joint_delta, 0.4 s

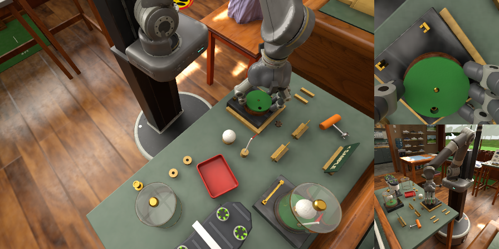R joints -70 27 -74 127 20 59 -85, 460 43 923, 0 2 -100, 74 67 2, 79, tips 0 -52 175, 30 41 178, 0 51 178, -30 40 178. Torso joints 700. Base. Camera 582 -382 1501, -37 31 -88, 74 66 -8

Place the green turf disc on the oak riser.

R504500505502504495499485t500525496i500488498m500480498r500489498
